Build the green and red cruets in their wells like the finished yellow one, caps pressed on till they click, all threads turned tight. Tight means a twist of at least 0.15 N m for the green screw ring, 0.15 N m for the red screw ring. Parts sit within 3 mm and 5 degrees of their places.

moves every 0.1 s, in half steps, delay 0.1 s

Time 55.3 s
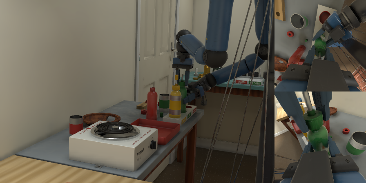C512 R551610712425535444440499580050e654545714 L554590714500600501590500456035e576546638

L500502500501610502500
L499502498500610500500
L499502498500608500500
L500502500501608502500
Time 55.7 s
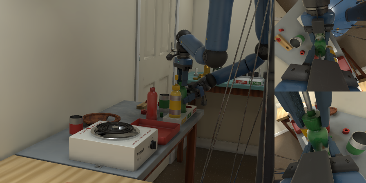C512 R551610712425535444440499580050e654545714 L554590714500600500538500407035e576546638

L500502500501608502500
L500502500501608502500
L500502500500608500500
L500502500500602500500
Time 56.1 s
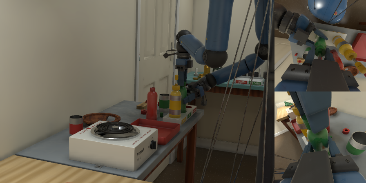C512 R551610712425535444440499580050e654545714 L554590714500600500449500414035e576546638

L499502498500562500500
L499502498500522500500
hold
hold
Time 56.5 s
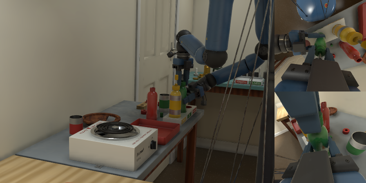C512 R551610712425535444440499580050e654545714 L554590714500600500415500448035e576546638

L500502500500500500511
hold
hold
hold
hold
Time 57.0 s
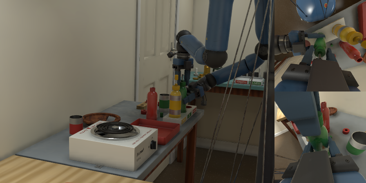C512 R551610712425534444440500580050e654545714 L554591714500600500414500448046e576546638

hold
L500500500500492500500
L500500500500454500500
L500498500500412500500
L500498500500394500500
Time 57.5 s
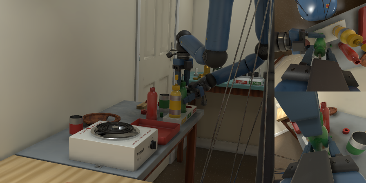C512 R551610712425534444440500580050e654545714 L554591714500600500418500442046e576546638

L500500500500392500500
L500500500500392500500
L500500500500392500500
L500500500500392500500
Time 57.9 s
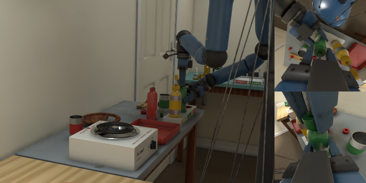C512 R551610712425535444440500580050e654545714 L554591714500600500493500400046e576546638

L500500500500392500500
L500498500500392500500
L500498500500390500500
L500500500500392500500
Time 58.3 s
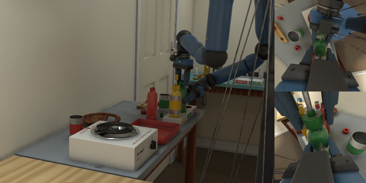C512 R551610712425535444440500580050e654545714 L554591714500600500561500421046e576546638

L500500500502392499500
L500500500502392499500
L499500498499392498500
L500498500499392498500
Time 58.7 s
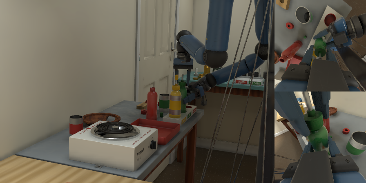C512 R551610712425535444440500580050e654545714 L554591714500600501600500501046e576546638

L500498500500392500500
L500500500500392500500
L500500500500392500500
L500500500500390500500
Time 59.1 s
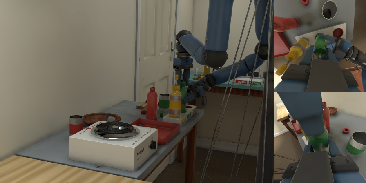C512 R551610712425535444440500580050e654545714 L554591714500600500567500574046e576546638

L500500500502392499500
L500498500502392499500
L500498500500392500500
L500500500499392498500
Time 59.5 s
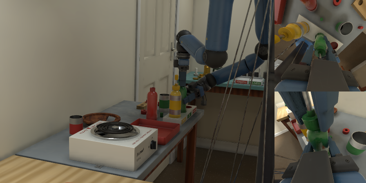C512 R551610712425535444440500580050e654545714 L554591714500600501502499600046e576546638

L500500500499392498500
L500500500500392500500
L500500500500392500500
L500498500500390500500
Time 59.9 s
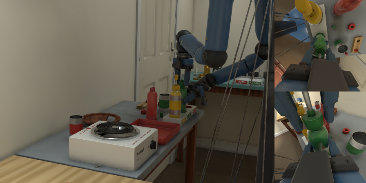C512 R551610712425535444440500580050e654545714 L554590714500600500421500562046e576546638

L500498500500398500500
L500500500500438500500
L500500500500478500500
hold
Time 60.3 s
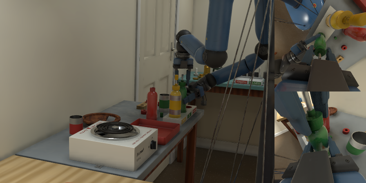C512 R551610712425535444440500580050e654545714 L554590714500600500400500498046e576546638

L500500500500500500484
hold
hold
hold
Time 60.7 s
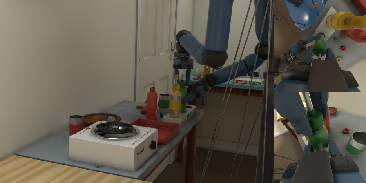C512 R551610712425535444440500580050e654545714 L554590714500600500400500496039e576546638

hold
hold
L499500498500508500493
L499500498500546500504
L500500500501586502500
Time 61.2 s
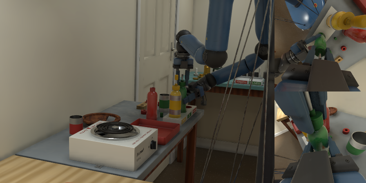C512 R551610712425535444440500580050e654545714 L554590714500600500400500499034e576546638

L500500500501604502500
L500500500500606500500
L500500500500608500500
L500500500501608502500
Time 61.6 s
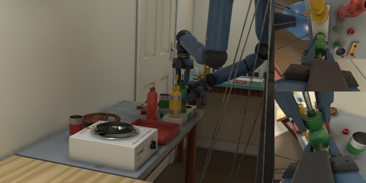C512 R551610712425535444440499580050e654545714 L554591714500600500424500565034e576546638

L500500500501606502500
L499500498500606500500
L499500498500608500500
L500500500501608502500
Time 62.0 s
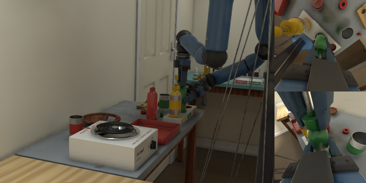C512 R551610712425535444440499580050e654545714 L554591714500600500495500600034e576546638

L500500500501606502500
L500500500500606500500
L498500501500608500500
L500500500500608500500
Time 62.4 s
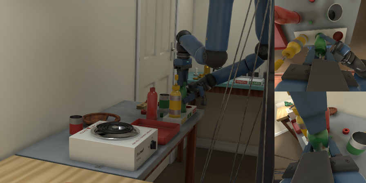C512 R551610712425535444440499580050e654545714 L554591714500600500569500572034e576546638

L500502500501606502500
L500502500501606502500
L500502500500608500500
L500502500500608500500
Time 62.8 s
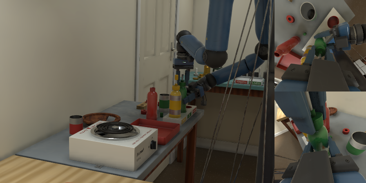C512 R551610712425534444440499580050e654545714 L554591714500600500600500509034e576546638

L499502498500606500500
L499502498500606500500
L500502500500608500500
L500502500500608500500
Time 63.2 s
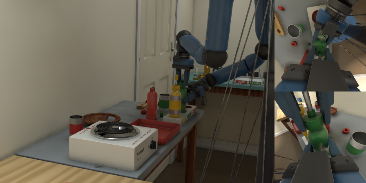C512 R551610712425535444440499580050e654545714 L554591714500600500568500427034e576546638

L500502500500608500500
L499502498500608500500
L500502500500608500500
L500502500500602500500
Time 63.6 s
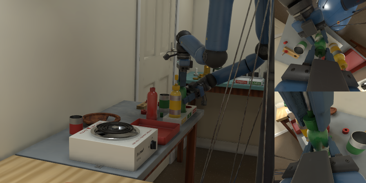C512 R551610712424535444441500580050e654545714 L554591714500600500494500400035e576546638

L500502500500566500500
hold
hold
hold
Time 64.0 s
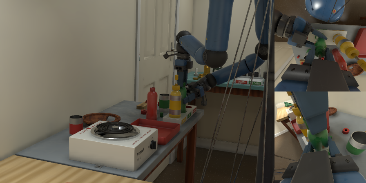C512 R551610712425534444440500580049e654545714 L554591714500600500449500414034e576546638

R500500500500498500523 L501500502500502500514
hold
hold
hold
hold
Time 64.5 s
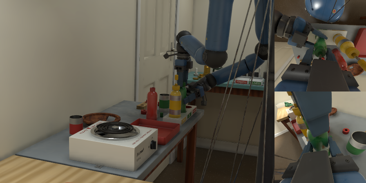C512 R551610712425534444440500580061e654545714 L554591714500600500448500415048e576546638

hold
L499500498502476499500
L499500498502434499500
L500500500500404500500
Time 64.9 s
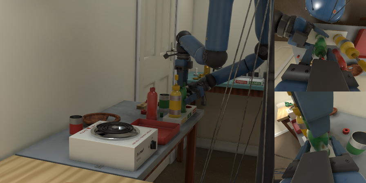C512 R551610712425534443439500580072e654545714 L554591714500600500454500411048e576546638

L500500500498396501500
L500500500500396500500
L500498500500394500500
L500498500500418500500
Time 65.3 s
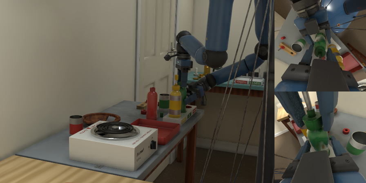C512 R551610712425534443439500580072e654545714 L554591714500600500518500402048e576546638

L500500500500460500500
hold
hold
hold
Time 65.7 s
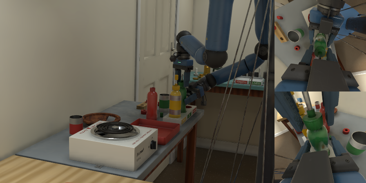C512 R551610712425534443439500580072e654545714 L554591714500600500561501421048e576546638

R500500500500500500470 L500500500500502500482
hold
hold
hold
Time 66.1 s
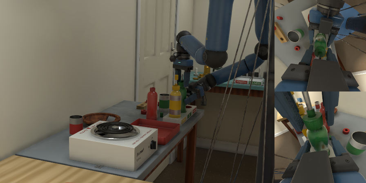C512 R551610712425534443439500580072e654545714 L554591714500600500561501420048e576546638

hold
hold
hold
L500498500500500500493
L500498500500522500504
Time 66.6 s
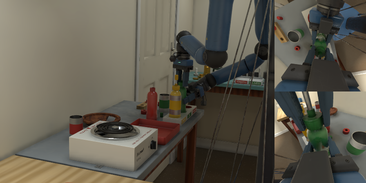C512 R551610712425534443439500580050e654545714 L554591714500600500561501420035e576546638

R500498500500500500490 L502500499500566500500
L502500499500596500500
L501500502500606500500
L500500500500584500500
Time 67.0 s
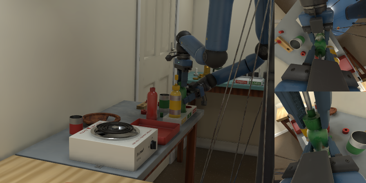C512 R551610712424534444441500580049e654545714 L554591714500600500524500403035e576546638

L500500500500542500500
hold
hold
hold
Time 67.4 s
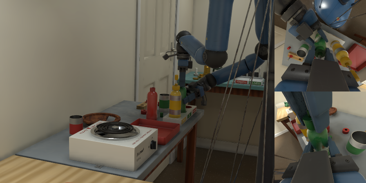C512 R551610712425534444440500580049e654545714 L554591714500600500486500401034e576546638

hold
L500500500500528500500
L500500500500554500500
L498500501501564502500
L498500501501562502500
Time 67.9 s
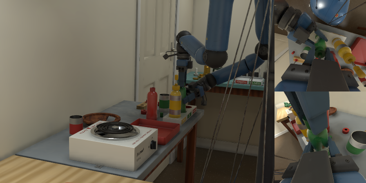C512 R551610712425534444441501580049e654545714 L554591714500600500463500407035e576546638

L501500502500538500500
hold
hold
R501500497 L500500500500502500500
hold
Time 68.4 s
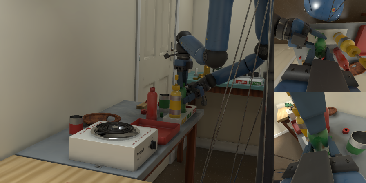C512 R551610712425534443440501580049e654545714 L554591714500600500443500418034e576546638

hold
L501500502500502500490
hold
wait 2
L500500500500508500500
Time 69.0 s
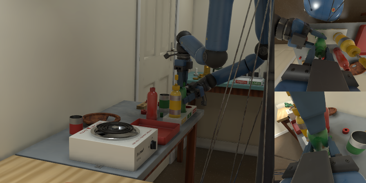C512 R551610712425534444440500580049e654545714 L554591714500600500443500418034e576546638

L500500500500540500500
L500500500500570500500
L501500502500556500500
hold
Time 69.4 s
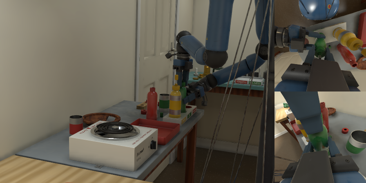C512 R552610712423534445442500581049e655545714 L554591713500600500421500438035e577546638

hold
hold
R499500498502496499523 L501498502500504500514
hold
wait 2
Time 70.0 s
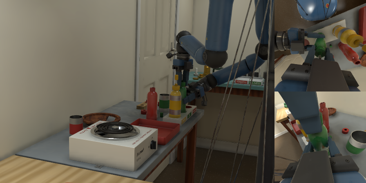C512 R552610712424534445441500581049e654545714 L554591714500600500419500442034e576546638

hold
hold
hold
hold
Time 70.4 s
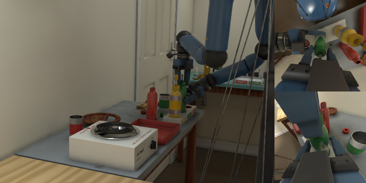C512 R551610712425534443440500580072e654545714 L554591714500600500418500443048e576546638

L500500500500476500500
L500500500500434500500
L500500500500404500500
L500500500500396500500
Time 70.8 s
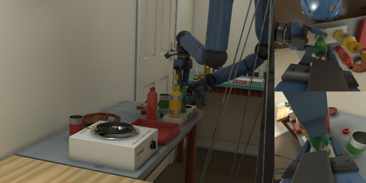C512 R551610712425534443440500580072e654545714 L554591714500600500441500420048e576546638

L500500500502396499500
L500500500502394499500
L501500497499394498500
L501500497499394498500
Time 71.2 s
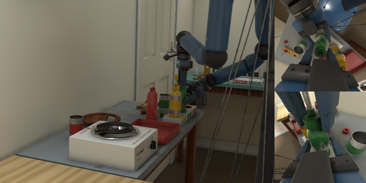C512 R551610712425534443440500580072e654545714 L554591714500600501506501400048e576546638

L500498500500418500500
L500498500500462500500
hold
L500500500
